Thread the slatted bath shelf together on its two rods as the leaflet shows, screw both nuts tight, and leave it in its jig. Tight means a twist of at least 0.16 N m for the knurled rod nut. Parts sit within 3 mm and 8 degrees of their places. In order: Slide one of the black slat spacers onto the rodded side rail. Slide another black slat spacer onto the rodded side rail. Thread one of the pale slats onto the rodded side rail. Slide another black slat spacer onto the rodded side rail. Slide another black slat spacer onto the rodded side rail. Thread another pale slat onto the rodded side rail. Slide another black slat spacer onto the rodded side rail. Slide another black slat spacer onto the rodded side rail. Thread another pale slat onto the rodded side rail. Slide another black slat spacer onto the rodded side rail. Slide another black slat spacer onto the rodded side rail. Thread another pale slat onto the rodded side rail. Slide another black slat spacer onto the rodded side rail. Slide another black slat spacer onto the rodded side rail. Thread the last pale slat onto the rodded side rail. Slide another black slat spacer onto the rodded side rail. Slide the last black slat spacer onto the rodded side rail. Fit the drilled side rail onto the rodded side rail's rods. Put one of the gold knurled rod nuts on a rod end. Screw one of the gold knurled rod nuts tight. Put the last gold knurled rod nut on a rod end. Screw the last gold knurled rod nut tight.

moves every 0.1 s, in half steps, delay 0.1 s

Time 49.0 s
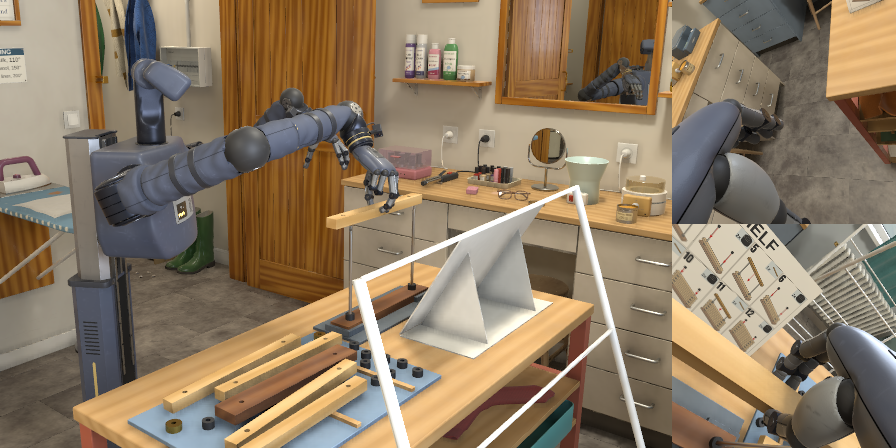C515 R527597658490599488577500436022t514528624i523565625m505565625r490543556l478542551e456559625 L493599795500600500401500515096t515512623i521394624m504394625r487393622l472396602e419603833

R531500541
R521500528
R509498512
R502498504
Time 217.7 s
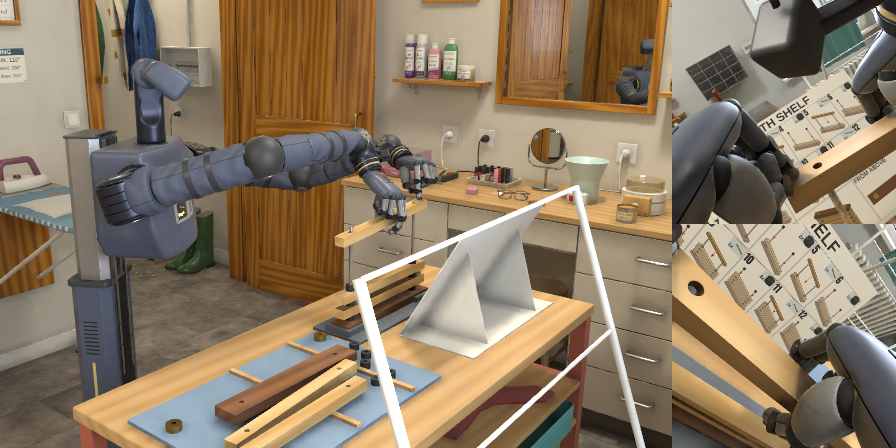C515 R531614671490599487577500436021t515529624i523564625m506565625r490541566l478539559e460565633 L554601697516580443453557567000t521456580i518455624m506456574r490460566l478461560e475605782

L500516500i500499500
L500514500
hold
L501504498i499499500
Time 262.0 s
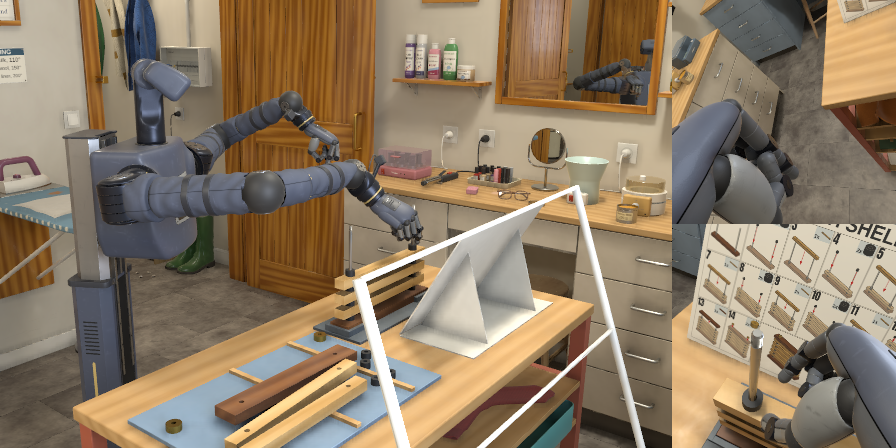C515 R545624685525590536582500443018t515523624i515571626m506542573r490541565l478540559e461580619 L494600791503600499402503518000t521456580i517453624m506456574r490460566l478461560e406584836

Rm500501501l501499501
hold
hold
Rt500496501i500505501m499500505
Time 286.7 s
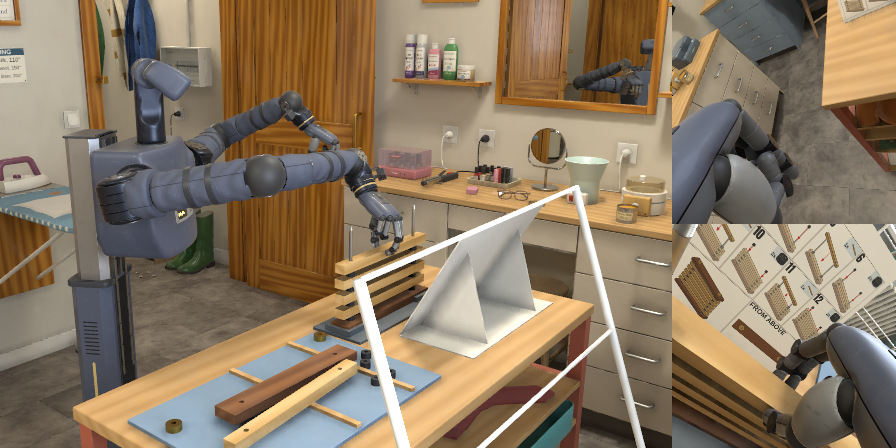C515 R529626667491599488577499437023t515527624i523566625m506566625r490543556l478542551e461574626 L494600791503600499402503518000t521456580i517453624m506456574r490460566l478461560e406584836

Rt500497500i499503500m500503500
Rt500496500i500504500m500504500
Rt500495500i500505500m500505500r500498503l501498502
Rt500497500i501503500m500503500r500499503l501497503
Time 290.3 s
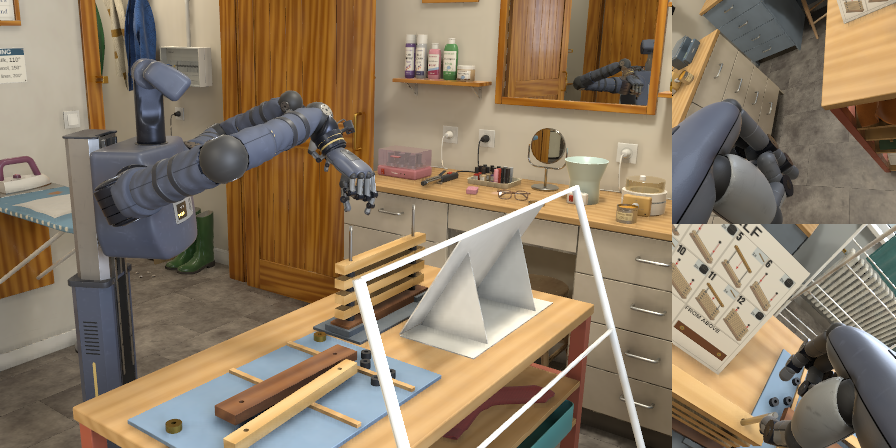C515 R508596641500600498581499442021t515522625i515572625m506544574r490540566l479539559e440561592 L494600791503600499402503518000t521456580i517453624m506456574r490460566l478461560e406584836

R464556403513492494500t501507499i501492499m500500499r500500499l500500499e418556399
R495580409513492494500t500502500i500499500m500500501r500501500l501500500e431566420
R517596420512492495500t501507499i501494499m500500499r500500499e445564443
R529602427510492494500t499498500i499502500m500500501r500500501l500500501e453560457
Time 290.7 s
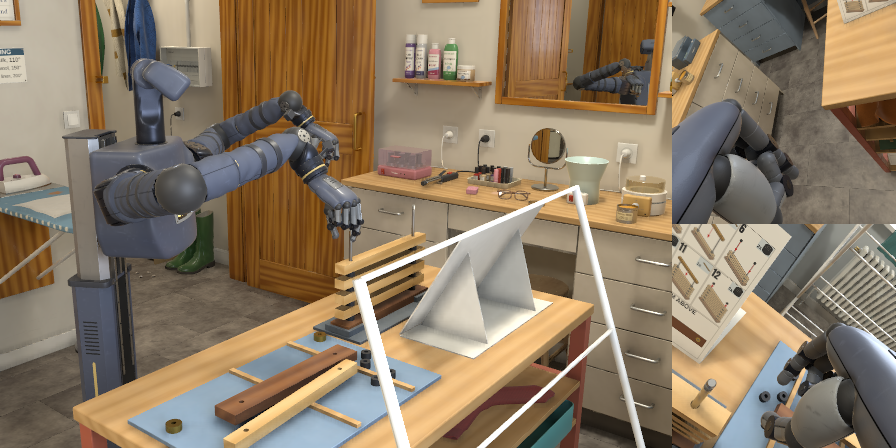C515 R505612622505600508585500447016t515525624i516569625m506543574r490540566l479539559e425573574 L493600791503600500402503518000t521456580i517453624m506456574r490460566l478461560e406584836

R531600430511492493500t500498500
R530602429511494493500i499503501
R528602428511494493500
R526602436511494493500
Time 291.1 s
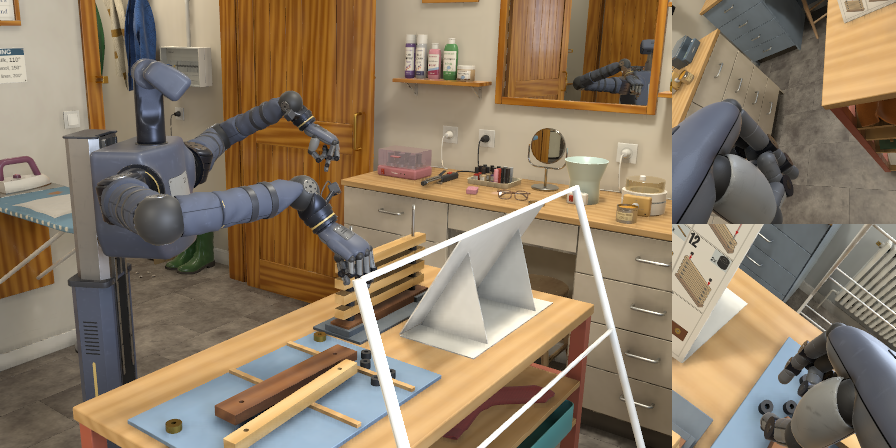C515 R512633608509598517588500452019t515523624i515571626m506543575r490540566l478539560e417585568 L494600791503600499402503518000t521456580i517453624m506456574r490460566l478461560e406584836

R520602449510494494500e483536490
R514592469
R509576484
R505556496
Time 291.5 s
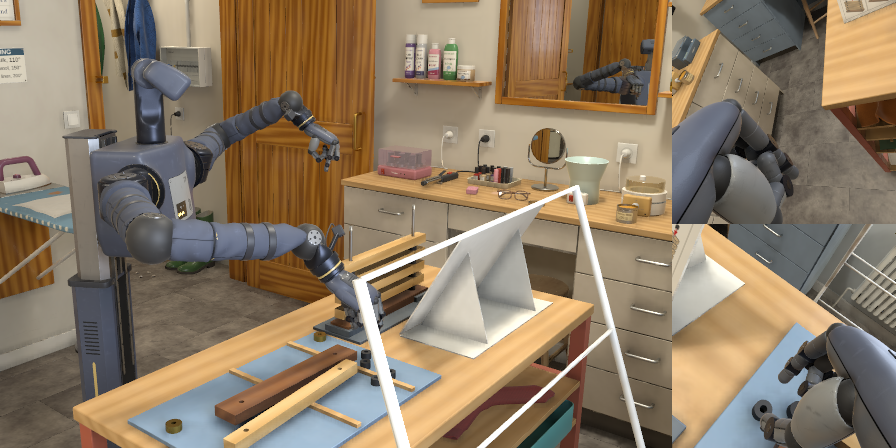C515 R515652601510597521589501454019t515523624i515571626m506543575r490540566l478539560e416592567 L494600791503600500402503518000t521456580i517453624m506456574r490460566l478461560e406584836

R501538498
R500520500
hold
R500498500501500498500
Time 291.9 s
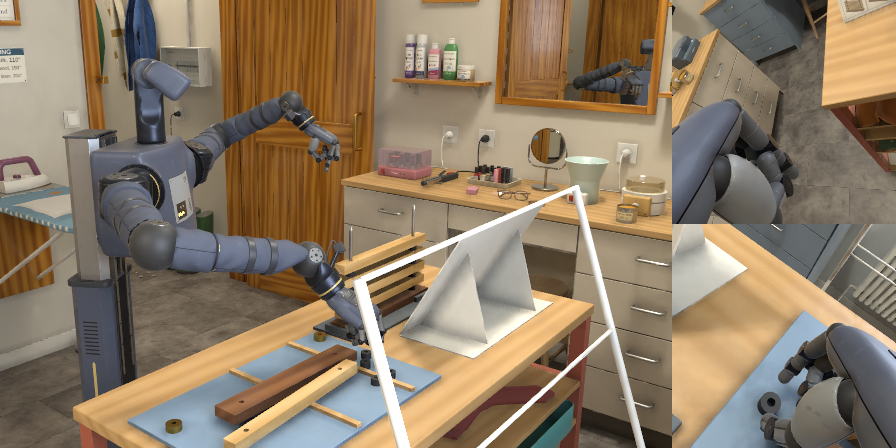C515 R515658600510597521589500454019t515523624i515571626m506543575r490540566l478539560e416594568 L494600791503600500402503518000t521456580i517453624m506456574r490460566l478461560e406584836

hold
hold
R499514502
R499526502
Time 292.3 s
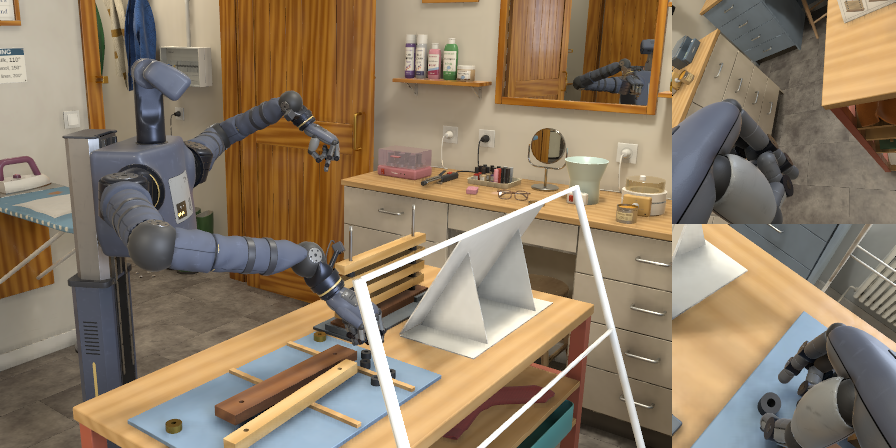C515 R515658601511597522589500454019t515523624i515571626m506543575r490540566l478539560e416595567 L494600791503600499402503518000t521456580i517453624m506456574r490460566l478461560e406584836

R500526500
R500518500t500504500i500495500
R499510502t500505500i500494500
Rt500505500i500494500
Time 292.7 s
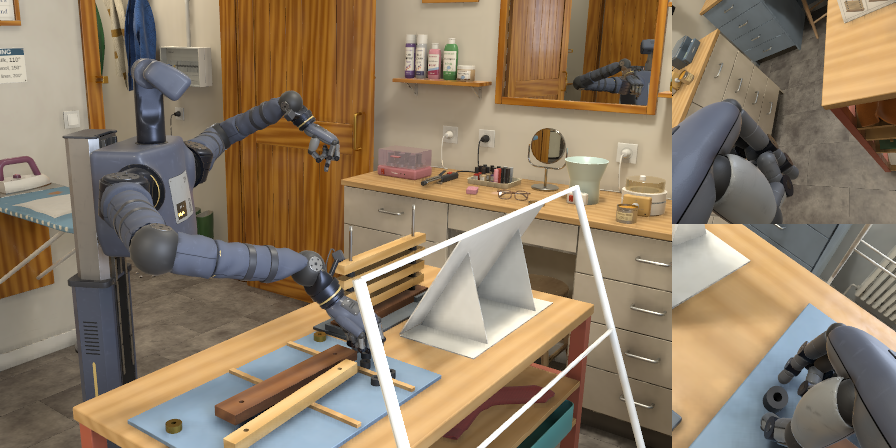C515 R515663601511597522589500454015t515526624i515568626m506543575r490540566l478539560e417596568 L494600791503600500402503518000t521456580i517453624m506456574r490460566l478461560e406584836

R500500500t500504500i501493500
Rt500504500i501494500
Rt500504500i501493500
Rt500503499i500495498r500500499
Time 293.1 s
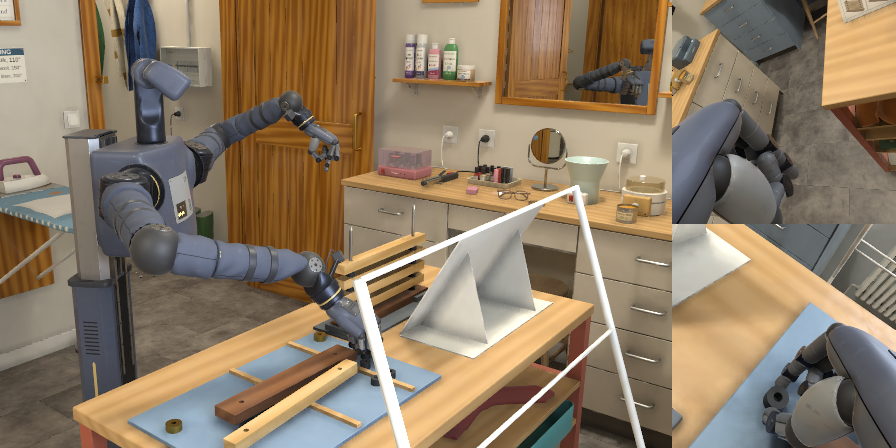C515 R515663601511597522589500454009t515529625i516563626m506543575r490540566l478539560e417596568 L494600791503600499402503518000t521456580i517453624m506456574r490460566l478461560e406584836

Rt500508498i501491497m500500497r500500498l501500498
Rt501514496i502486495r500500497
Rt501515495m500500497r500500497l501501497
R500498500t501516495i502486495m500500497r500500497
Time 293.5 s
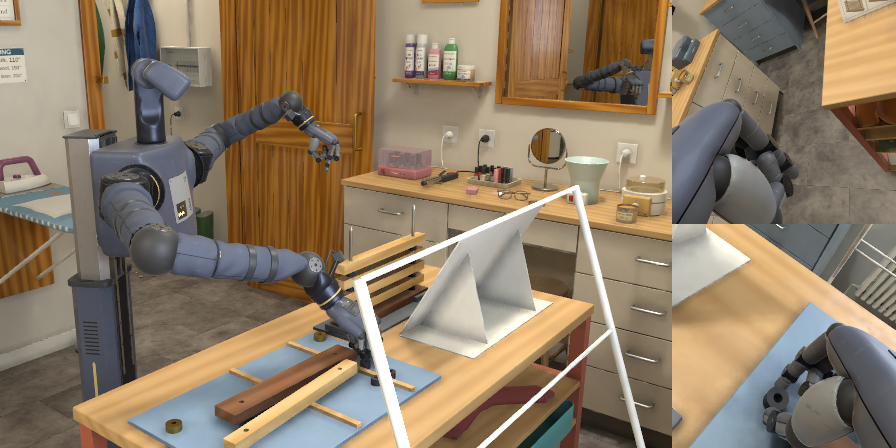C515 R515663601511597522589500454008t515529624i516561626m506544572r490540564l479539558e417596568 L494600791503600500402503518000t521456580i517453624m506456574r490460566l478461560e406584836

R500486500t502515496m500500497r500500497l501500497
R500470500i502485495m500500497r500500497l500500498
R499452502m500500497r500500497l500500498e498476496
R495436504i502486495m500500497r500500497l500500498 Le500500500
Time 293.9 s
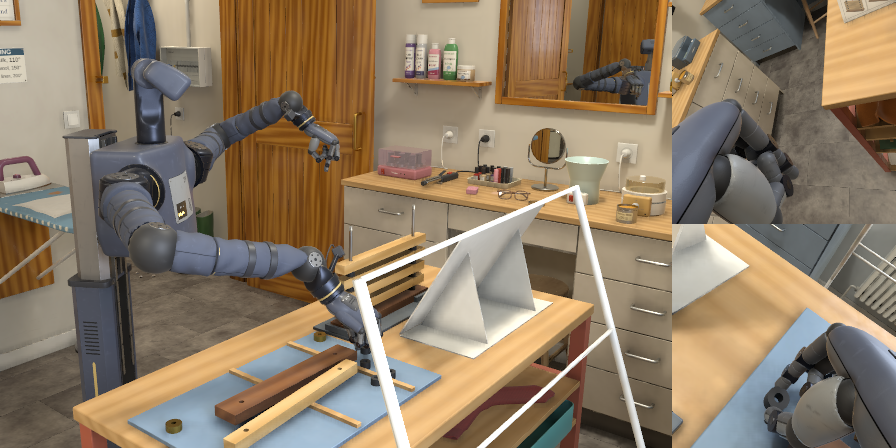C515 R515657601511597522589500454007t514530624i515561625m506544568r490540560l479540555e416594567 L494600791503600500402503518000t521456580i517453624m506456574r490460566l478461560e406585836

R490416513500498500500
R483402525500496500500m500500497r500501498l500501498
R473400538499492502500
R467398548499490502500
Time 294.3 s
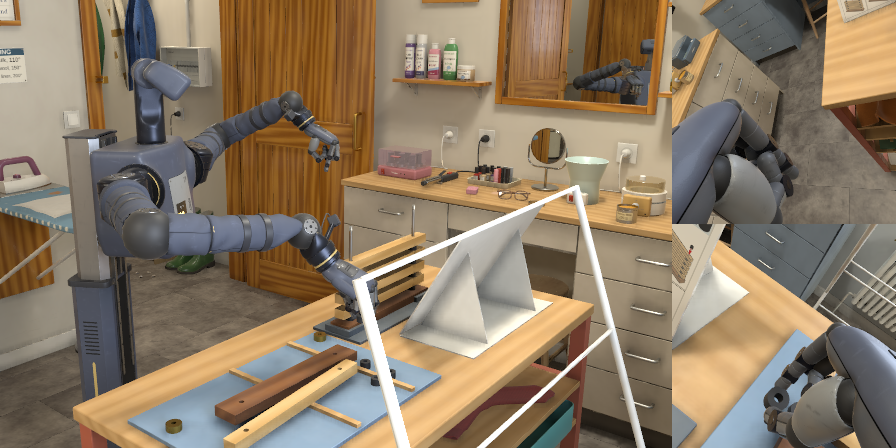C515 R512638606511597522590500457007t514530624i515561625m506544565r490541558l478541552e413587566 L494600791503600500402503518000t521456580i517453624m506456574r490460566l478461560e406584836

R465398556500488500500t503515496m500501498r500501499l500501499
R464398558500488500500
R463398555500490500500
R465400556502490501500r499501499
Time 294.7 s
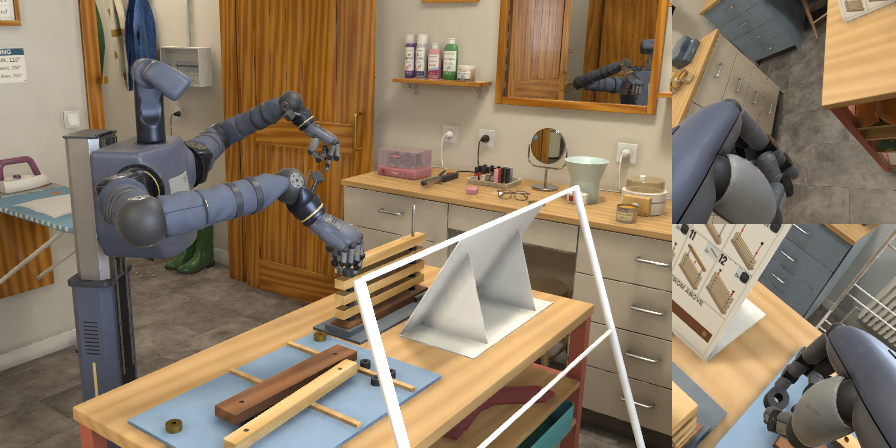C515 R504616617510597522593499464008t515530624i515561625m506545563r490541557l478542552e412581566 L494600791503600500402503518000t521456580i517453624m506456574r490460566l478461560e406584836

R478408561501488503500e521460515
R493422568499490502500e535456523
R513450565e547464530
R526476559502498501500e549476531
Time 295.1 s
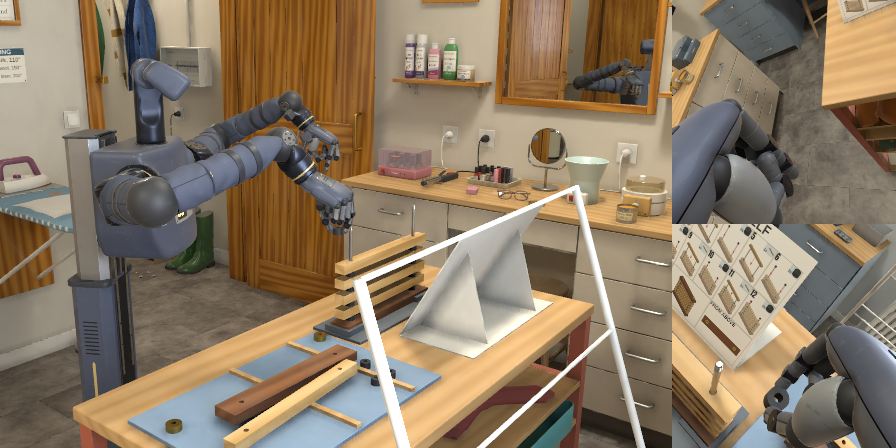C515 R502600631508597522595499469008t515530624i515561625m506545563r490542556l478542551e419572571 L494600791503600500402503518000t521456580i517453624m506456574r490460566l478461560e406584836

R529494542
R522500526
R511500513
R502500504
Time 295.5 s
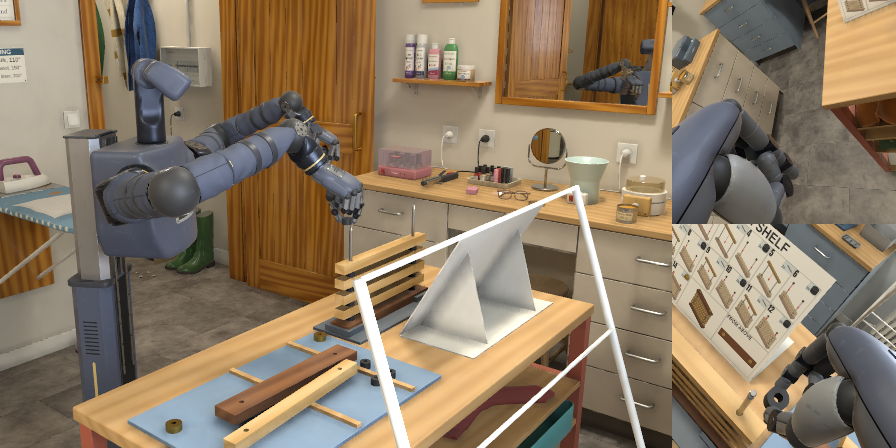C515 R506599637507597523595500470008t515530624i515561625m506545563r490542556l478542551e425570575 L494600791503600500402503518000t521456580i517453624m506456574r490460566l478461560e406584836

hold
hold
R506502513
R513504526
R511506525
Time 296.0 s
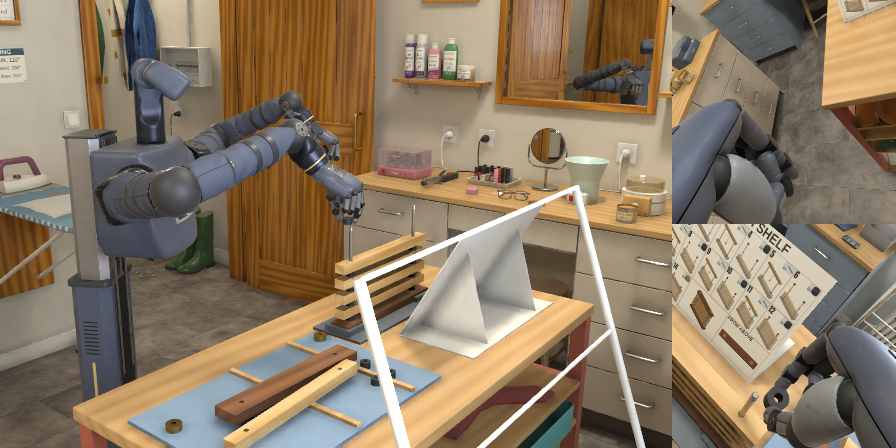C515 R507600639507597523595500470008t515530624i515561625m506545563r490542556l478542551e428570576 L494600791503600500402503518000t521456580i517453624m506456574r490460566l478461560e406584836

R506506513
R501506503
R498506499
R498506499
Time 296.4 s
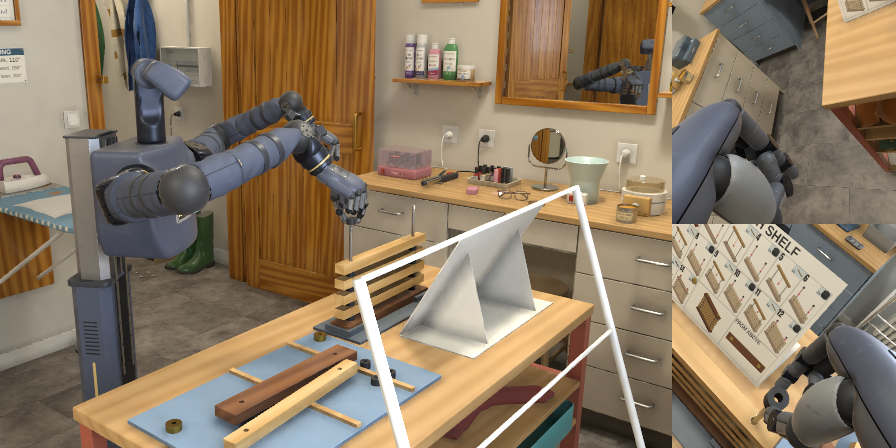C515 R508601642507597523595500470008t515530624i515561625m506545563r490542556l478542551e429571577 L494600791503600499402503518000t521456580i517453624m506456574r490460566l478461560e406584836

R500510500
R500518500
R500528500t504515496i502487496r500501499l500500499
R501544498
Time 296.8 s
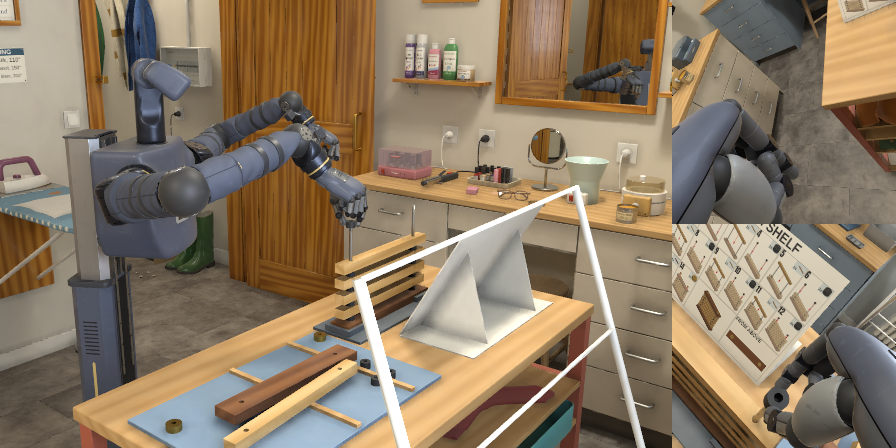C515 R508604642507597523595500470008t515530624i515561625m506545563r490542556l478542551e429572577 L494600791503600499402503518000t521456580i517453624m506456574r490460566l478461560e406584836

R500558500
R500566500e499522495
R500562500e497520494
R500548500e499514497
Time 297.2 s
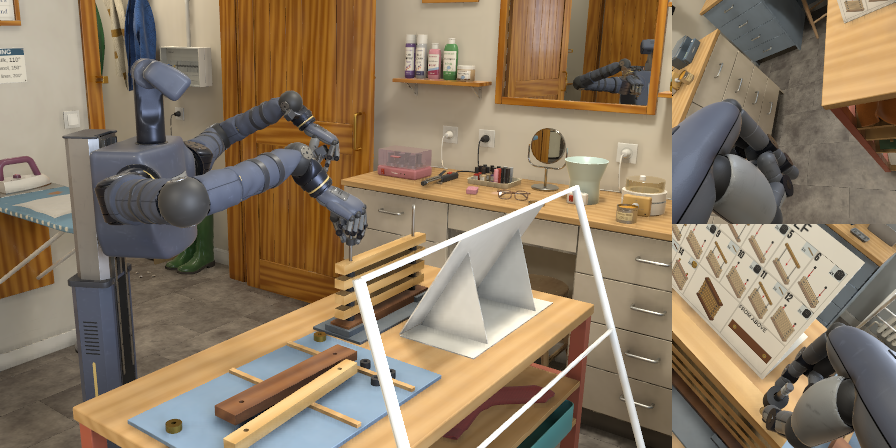C515 R508616642507597523595500470008t516530624i515561626m506545563r490543556l478542551e429577576 L494600791503600500402503518000t521456580i517453624m506456574r490460566l478461560e406584836

R500532500t501511497i502489497e501514498
R500516500t500504499i500496499e499510497
Rt500499500i500501500
Rt500498500i499502500
